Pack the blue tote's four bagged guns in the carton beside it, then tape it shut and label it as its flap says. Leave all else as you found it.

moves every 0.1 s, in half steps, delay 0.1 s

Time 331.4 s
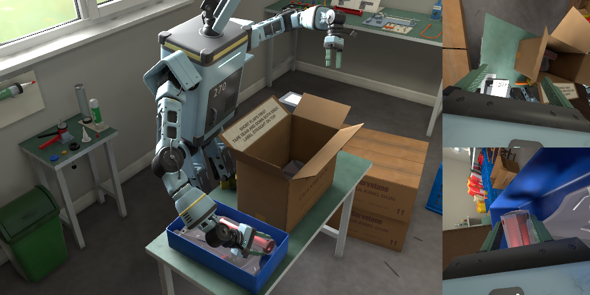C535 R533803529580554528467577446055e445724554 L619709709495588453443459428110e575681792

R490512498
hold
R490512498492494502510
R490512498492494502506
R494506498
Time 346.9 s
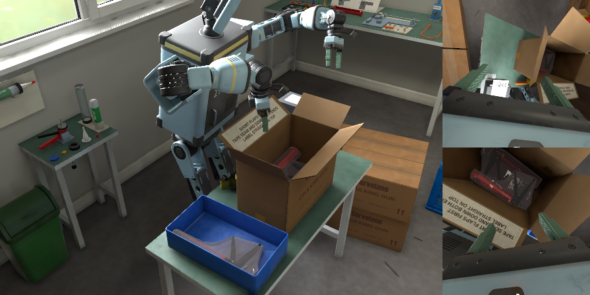C535 R531711595510599510506509401089e459644554 L619709709495588453443459428110e575681792

R456496454492534490500e429526483
R456496454492536490500e431536483
R456496454494536492500e435544485
R456498454494534492500e435544489
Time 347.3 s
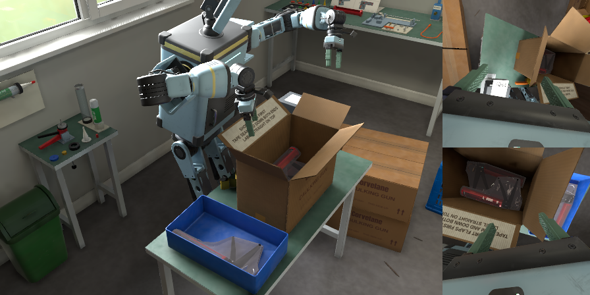C535 R521710585519598500480504402089e443650551 L619708709495588453443459428110e575681792

R454500450492534492500e433550489
R447498444492534492500e428558495
R441506437494534492500
R435510429494532492500
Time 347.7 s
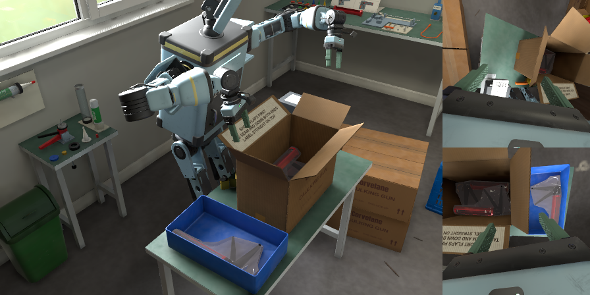C535 R510710574524597490456501410089e428661549 L619709709495588453443459428110e575681792

R432514423494528494500
R430522421494520496500
R432530421496512498500
R434534421
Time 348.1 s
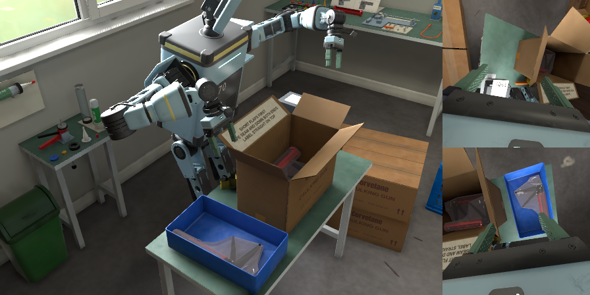C535 R496713557526595481440500420089e410680553 L619709709495588453443459428110e575681792

R436536421498502500500
R436536421
R451528440
R477514471
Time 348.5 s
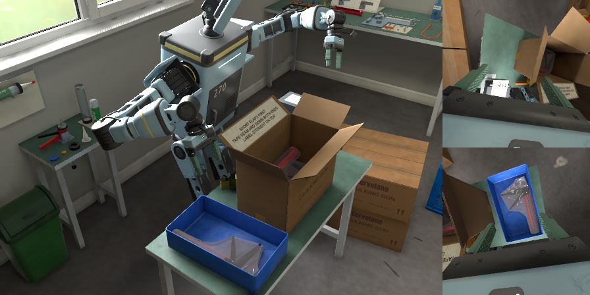C535 R482721541526595481439500421089e397696562 L619709709495588453443459428110e575681792

hold
hold
hold
hold
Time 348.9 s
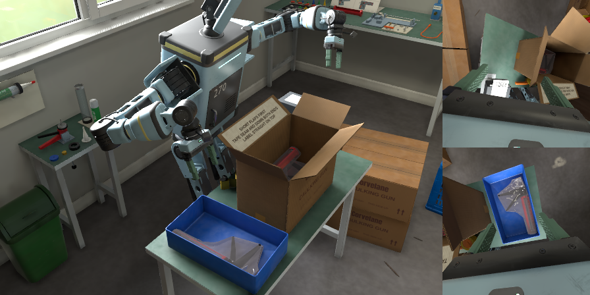C535 R480722539526595480439500421089e395698564 L619709709495588453443459428110e575681792

R486542511498500508497
R471584519497500518500
R463600524495500520500e479518525
R465598524493500520500
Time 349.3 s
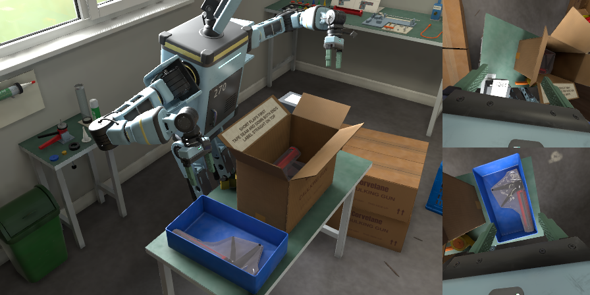C535 R476734541518596479440493421086e393698566 L619709709495588453443459428110e575681792

R465598522493500520500e484486511
R465600522495502520500e490470500
R471600517497502516500e507458486
R475602513497500514500e523454473
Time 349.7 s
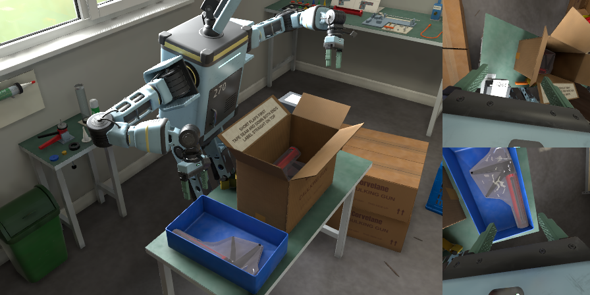C535 R469755546503597474441481422086e390697568 L619709709495588453443459428110e575681792

R482602507496500510500e536456462
R488606501498500506500e552472458
R494602494e560486453
R496596494
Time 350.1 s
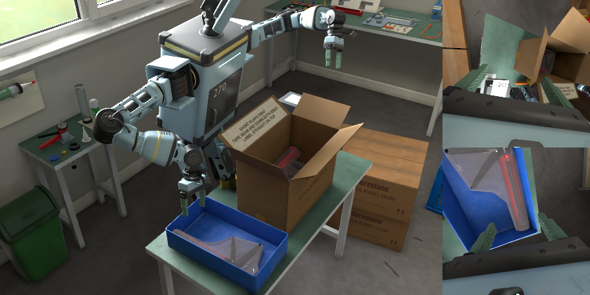C535 R465778547497596472442476422086e398688560 L619708709496588453443459428110e575681792

R498562498
R500520498500500500500
hold
hold
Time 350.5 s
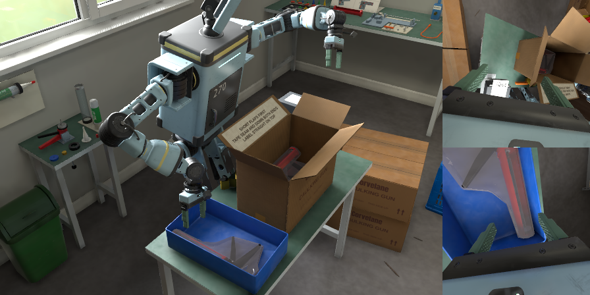C535 R465789546497596472442476422086e406688555 L619709709495588453443459428110e575681792

R496530494
R493560488
R493570488
R494566490e535526486
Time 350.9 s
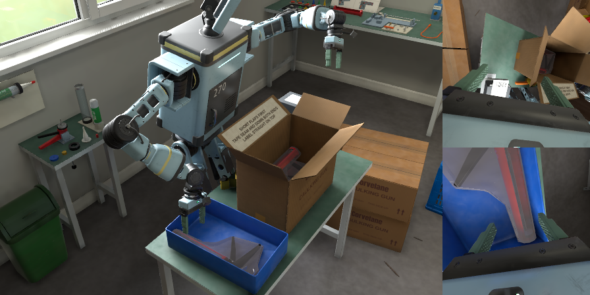C535 R464797545497596472442476422086e410689553 L619709709495588453443459428110e575681792

R496558492
R496550496
R504536500
R504528508
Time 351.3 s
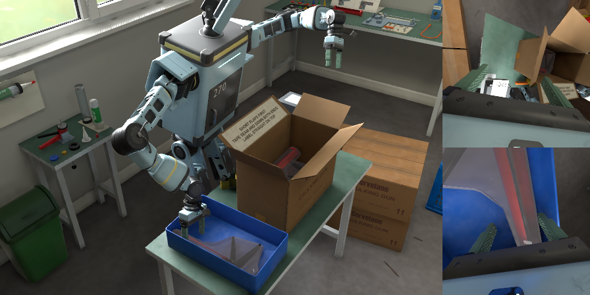C535 R463809544497596472442476422086e417695550 L619708709496588453443459428110e575681792

R513516519
R517516527
R507520512
R492526492
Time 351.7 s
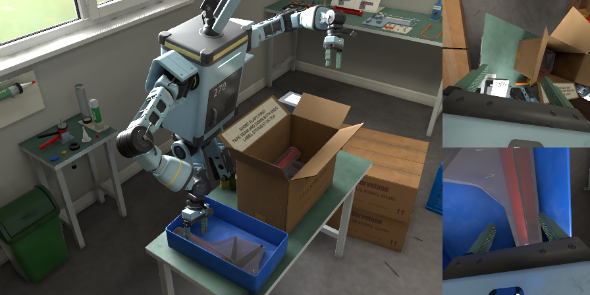C535 R465811546495595470443472423088e421697549 L619709709495588453443459428110e575681792

R491534488
R496534490506498496460
R500516494504500498460
R498504494500502500460
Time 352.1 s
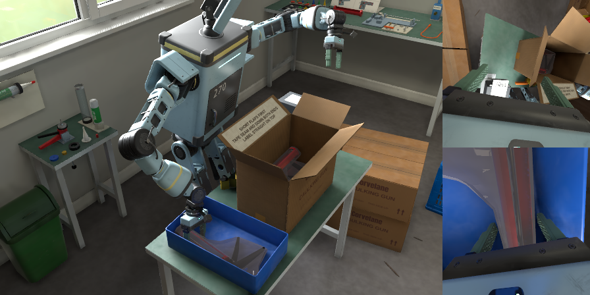C535 R464816545497596473443476421074e423699549 L619708709496588453443459428110e575681792

R500502498500500500460
R500500498500500500490
R500500498500500500490
R500500498498500500490
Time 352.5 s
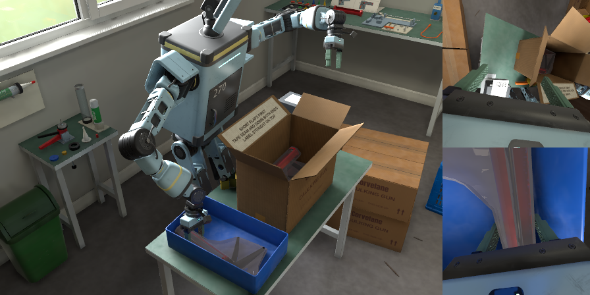C535 R464817544497596473442476422067e423699549 L619709709495588453443459428110e575681792

hold
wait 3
R508464494500496500500
R515428487502492502500
R521412487502490500500
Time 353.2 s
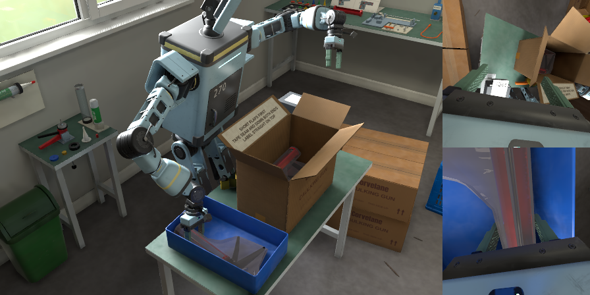C535 R465812543497596474444477420067e421698549 L619709708495588453443459428110e575681792

R520410489502492500500
R519410487504492502500
R519412487504492502500
R518412489502492500500
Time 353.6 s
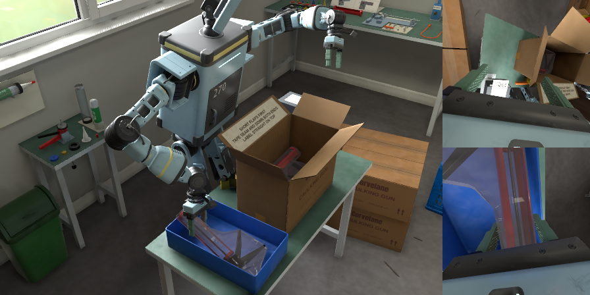C535 R469792540498597477450479416066e411690552 L619709709495588453443459428110e575681792

R514406491500494500500
R508400494
R504396496
R500392494498498496500e453494530
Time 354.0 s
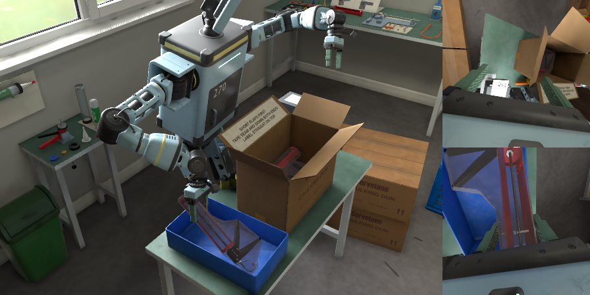C535 R471772539498598478453480414066e403685556 L619709709495588453443459428110e575681792

R496390490496498494500e457496532
R489394482492498492500e456496534
R481396473490496490500
R478400467490494490500
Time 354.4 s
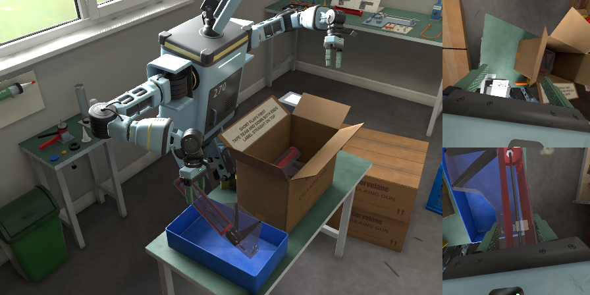C535 R469749536501597475455479413066e394684563 L619708709496588453443459428110e575681792

R476400465488492491500
R480398465487490489500
R487396469487488487500e479510523
R497394474489484486500e490512510
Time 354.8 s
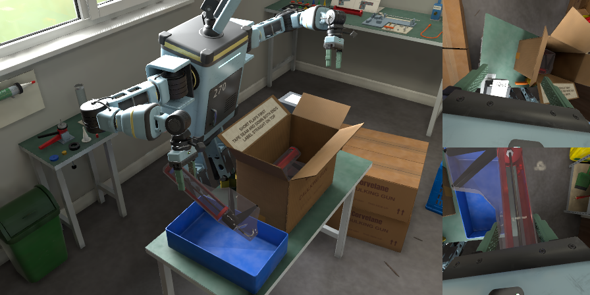C535 R465727529510595469460475412066e387683570 L619709709495588453443459428110e575681792

R505392480489480486500e500508500
R515392485491476486500e510504490
R524394493493472486500
R536408502493468488500
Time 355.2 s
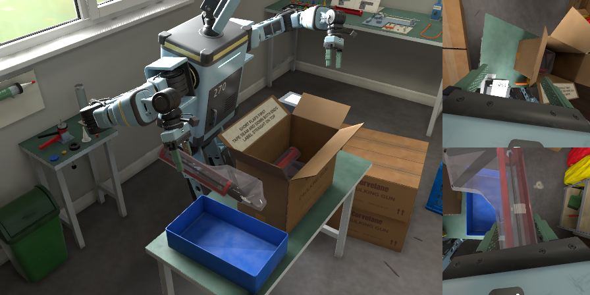C535 R466704525524592467473474407066e387685570 L619709708495588453443459428110e575681792

R549424512493466488500
R561448525496466492500
R570468535498466496500
R578486542500464498500
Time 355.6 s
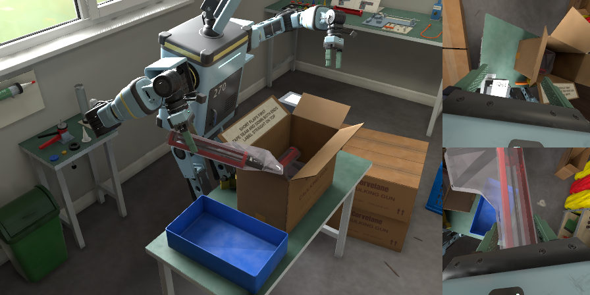C535 R478690528536589472497472404066e394683563 L619708709496588453443459428110e575681792

R582496546500464498500
R584500550500464500500
R584500550500464500500
R584502550500464500500
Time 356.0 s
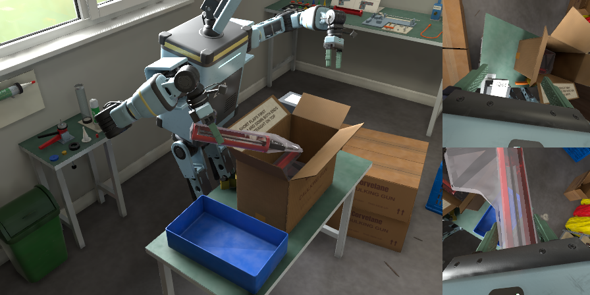C535 R495689539541590483524472407066e405680555 L619709709496588453443459428110e575681792

R582500548500464498500
R582500550500462498500e563484475
R580500550500464500500
R582498550500464500500
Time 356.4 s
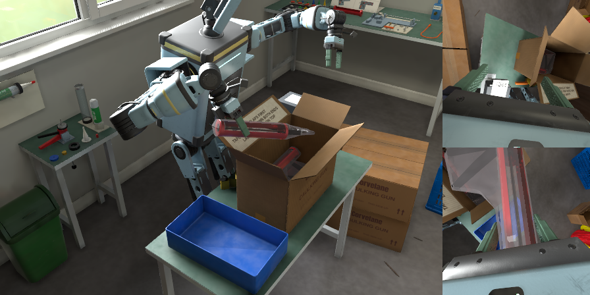C535 R513690549542590495549472418066e419677549 L619709708496588453443459428110e575681792

R585500554500464500500
R585498558498466502500
R585498562496470504500
R581498568494476506500e602476501
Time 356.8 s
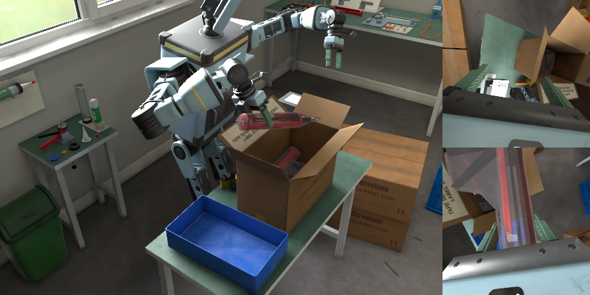C535 R532690561539592504570473434066e439674545 L619709708496588453443459428110e575681792

R577496573492482508500e603470509
R573492573488486509500
R572494575488490511500
R572492577488490511500
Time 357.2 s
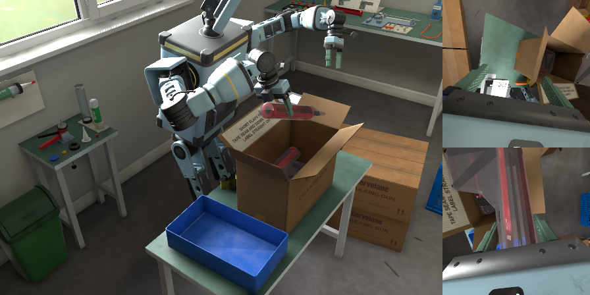C535 R548690577531595500580474446066e462668546 L619709709495588453443459428110e575681792

R572496575488490511500
R569512571488490511500
R561530565490492508500
R538562542494496506500e547514524
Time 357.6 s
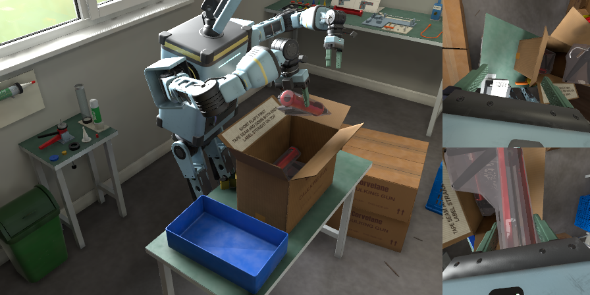C535 R564692592522597492586476455066e486662556 L619709709495588453443459428110e575681792

R515582517500498502500e514532499
R502560502
R498518498
hold
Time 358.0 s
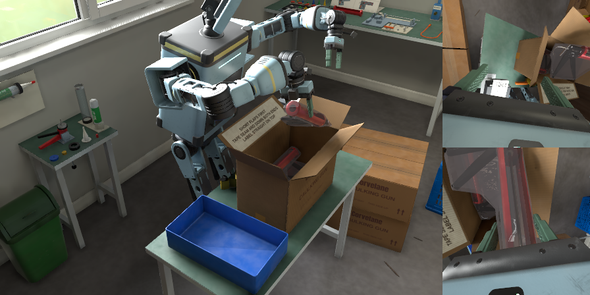C535 R567705596520597490587477456066e493666559 L619709708495588453443459428110e575681792

hold
hold
R500498500e492482500
Re488464503
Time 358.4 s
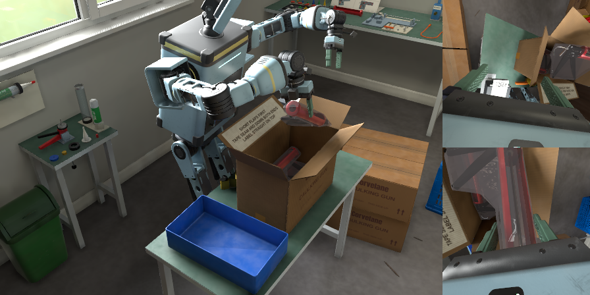C535 R567705596520597491587478456066e493666559 L619709709495588453443459428110e575681792

Re486458505
Re486460505
Re488462507
hold
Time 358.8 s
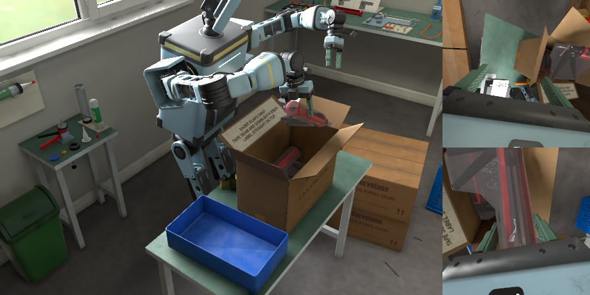C535 R567705596520597490587477456066e490658560 L619709709495588453443459428110e575681792

hold
hold
R500540502504500498500
R500584502e504534490
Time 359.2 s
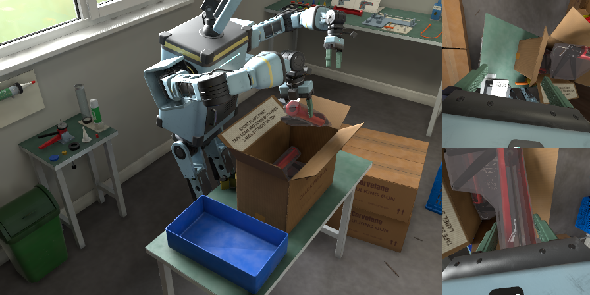C535 R567705596521597490587477456066e490655561 L619709709495588453443459428110e575681792

R498604500
R500596500502500500500
R500600500
R500598502
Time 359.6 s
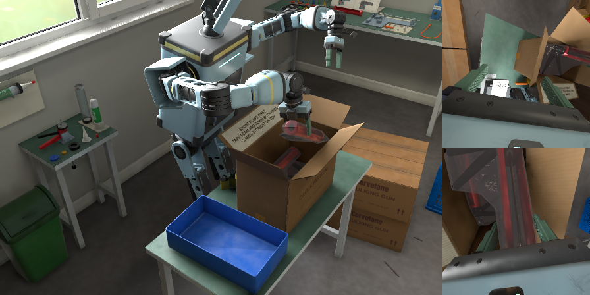C535 R567728596521597491587477456066e491664559 L619709709495588453443459428110e575681792

R500592504502500502500
R500588504500502502500
R502584504498504500500e522536509
R500584500494506500500
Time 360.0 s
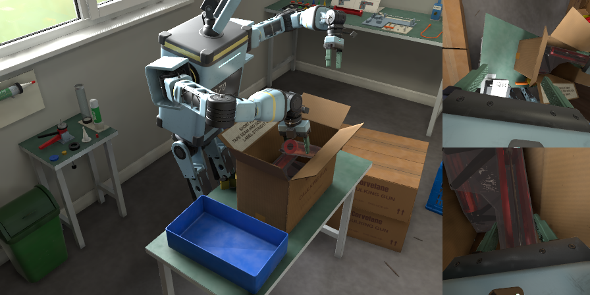C535 R567748597519598491587479455066e494675559 L619709709496588453443459428110e575681792

R491582488488508503500
R487578487484508501500
R485576483480510501500
R485570483480510501500
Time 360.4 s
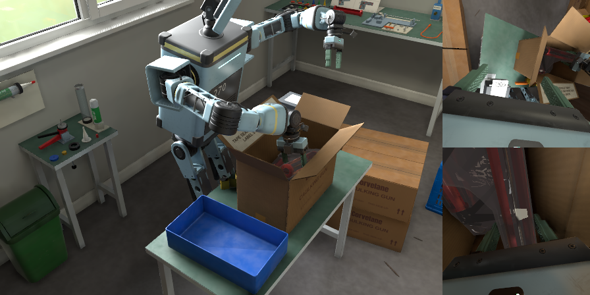C535 R564766593514597481583478449066e498682560 L619709708496588453443459428110e575681792

R487560485482510503500
R489554484486510505500
R491550486488510507500
R491552488488510507500
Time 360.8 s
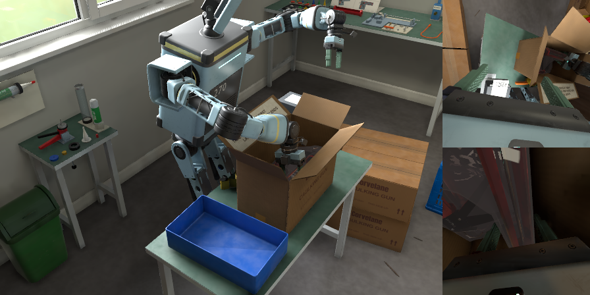C535 R562779589509595469580475445066e502690564 L619709709496588453443459428110e575681792

R494552490486510505500
R494548490488510505500e523526529
R496528492492506502500e515514521
Re506504510
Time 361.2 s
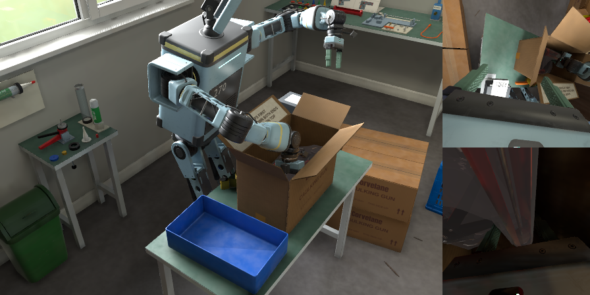C535 R561789587502592461577474442066e506696569 L619708709496588453443459428110e575681792

hold
hold
R498506500496500498520
hold
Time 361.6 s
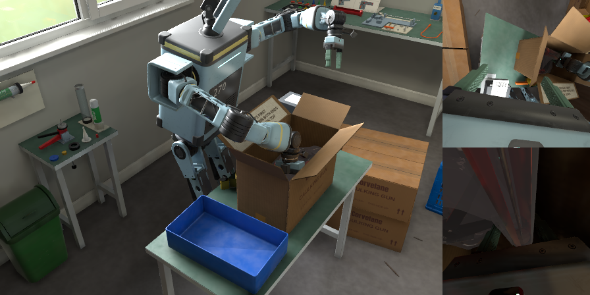C535 R561789587502592461577474442068e507696570 L619709709495588453443459428110e575681792

R500502500
R498498500500500500500
R498494502
R499474512
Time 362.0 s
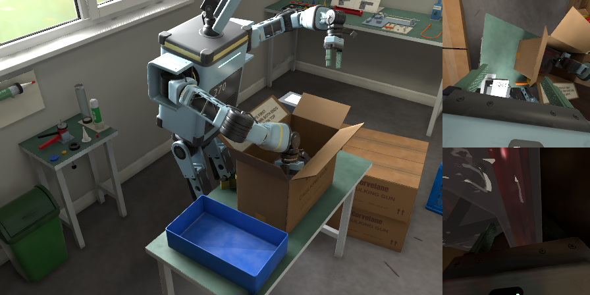C535 R560790587502591459577473442086e507697570 L619709709495588453443459428110e575681792

R499450522
R499438526
R499434524
R499422522
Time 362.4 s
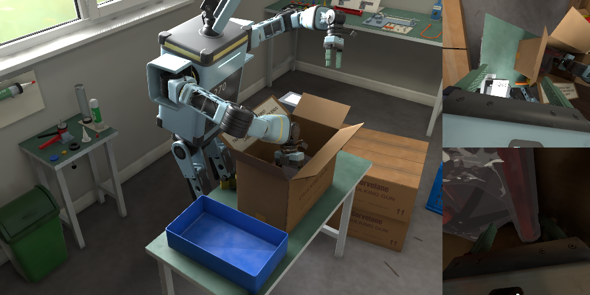C535 R560779592502591460577473442086e507692570 L619709709495588453443459428110e575681792

R499408522
R499398520
R497396518
R499394518
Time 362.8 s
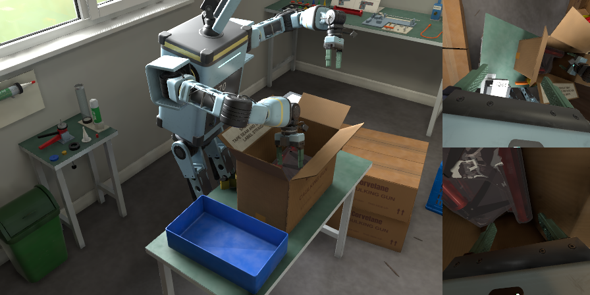C535 R560759596503591459577472442086e507681569 L619709709495588453443459428110e575681792

R499396518
R499394516500502500500e492438504
R495396514502504500500e488438505
R490398510506510498500
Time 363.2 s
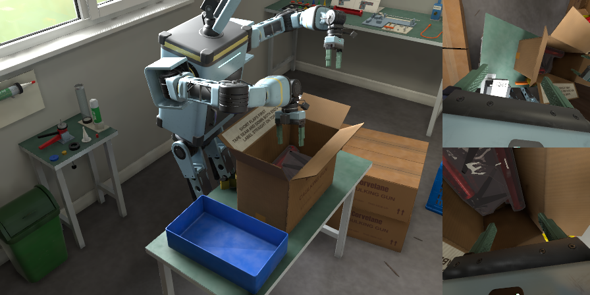C535 R559736600502591460576472442086e505668569 L619709709495588453443459428110e575681792

R484402505512518495460
R478422495516524491460
R473442489518528489460
R473460485518530491460
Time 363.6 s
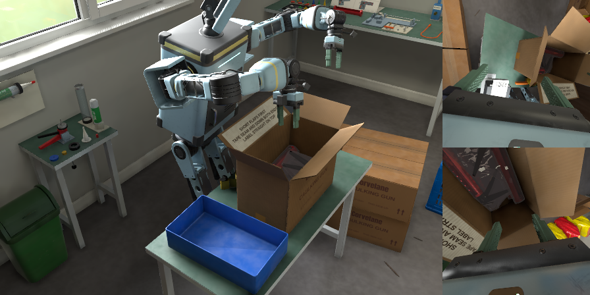C535 R556717600502595468566475429056e499658566 L619709709495588453443459428110e575681792

R475470483518530491460
R475478483520530491465
R477482481520532489500
R477486481518532489500
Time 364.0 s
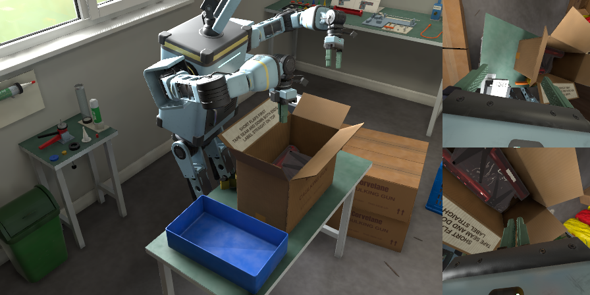C535 R550710597503598481546482413000e489657559 L619709709495588453443459428110e575681792

R475490481518530491500
R477490481520530489500
R477492479520530489500
R477492479518530491500e445506477
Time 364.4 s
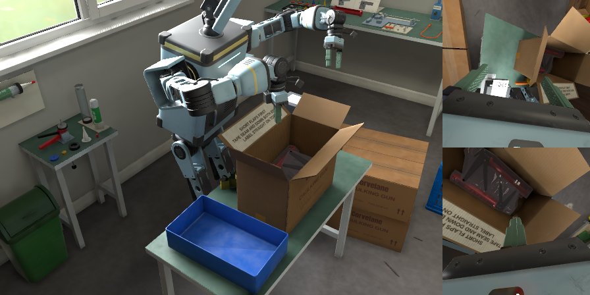C535 R545708592508599493523492403000e478660553 L619709709495588453443459428110e575681792

R477490479518530491500
R477490479520530489500
R477488479520530489500
R477490479518530491500
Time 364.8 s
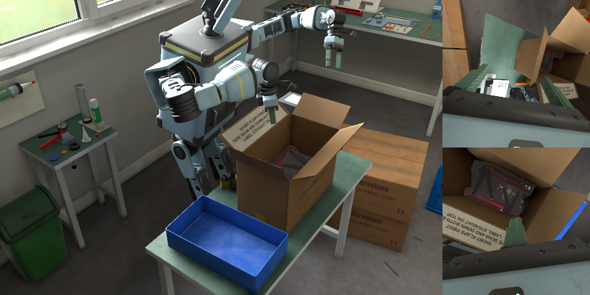C535 R540706588516599505500505400000e466662548 L619708709496588453443459428110e575681792

R479490479518530489500
R479490479518530489500
R477490479520530489500
R477490477520530489500
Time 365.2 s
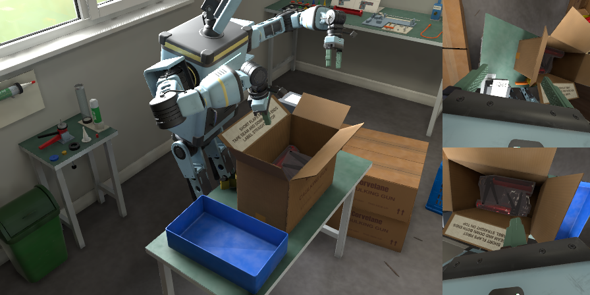C535 R535704583526596513478519404000e453666546 L619709709495588453443459428110e575681792

R477492473518530491500
R475492471518528491500
R470494467520530489500
R462496458520530489500
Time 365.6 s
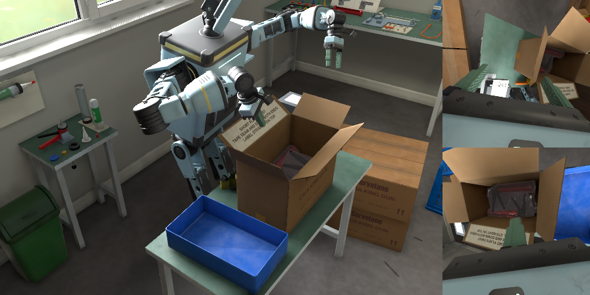C535 R530702577536591519460534415000e440670545 L619709709495588453443459428110e575681792

R455502446518528491500 L496500494500500500460
R447512432512522493500 L486506461498498502460
R440522423508514496500 L477514425494498504460
R438528417504506498500 L472518407494498506460
